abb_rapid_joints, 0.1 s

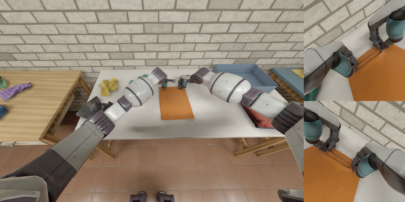R joints 73 46 -72 82 53 -44 34, 823 -251 820, -1 11 -99, 99 17 0, 0, tips 22 57 148, 30 69 152, 6 69 152. L joints 61 8 -51 74 20 -65 41, 823 -107 820, -1 -11 -99, -99 16 0, 0, tips 23 -52 150, 30 -70 153, 6 -69 151. Torso joints 518. Base. Head 0 52. Camera 162 0 1484, 62 0 -79, 0 -100 0
T_ROB_R: MoveAbsJ [72.7,46.0,-71.7,82.2,52.8,-43.8,34.3], vmax, fine, tool0;
T_ROB_R: g_MoveTo 0.0;
T_ROB_R: Set_thumb [21.9,57.1,147.9];
T_ROB_R: Set_index [30.1,69.0,151.7];
T_ROB_R: Set_middle [6.1,69.3,151.6];
T_ROB_L: MoveAbsJ [61.4,8.4,-51.2,74.4,19.5,-65.4,40.5], vmax, fine, tool0;
T_ROB_L: g_MoveTo 0.0;
T_ROB_L: Set_thumb [23.2,-52.2,150.0];
T_ROB_L: Set_index [30.3,-70.5,152.9];
T_ROB_L: Set_middle [5.8,-68.7,150.9];
Set_torso [517.5];
Set_base [0.0,0.0,0.0];
Set_head [-0.1,52.0];

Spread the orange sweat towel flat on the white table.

T_ROB_R: MoveAbsJ [72.5,45.8,-71.8,81.7,52.9,-43.6,34.1], vmax, fine, tool0;
T_ROB_R: Set_thumb [23.1,62.4,147.1];
T_ROB_R: Set_index [29.8,62.2,150.4];
T_ROB_R: Set_middle [6.0,66.6,152.2];
T_ROB_L: MoveAbsJ [61.4,8.3,-51.2,73.9,19.5,-65.2,40.4], vmax, fine, tool0;
T_ROB_L: Set_thumb [23.5,-61.1,146.9];
T_ROB_L: Set_index [29.0,-61.1,150.2];
T_ROB_L: Set_middle [5.8,-66.8,151.4];
Set_base [0.0,-0.1,0.0];
Set_head [0.0,52.0];
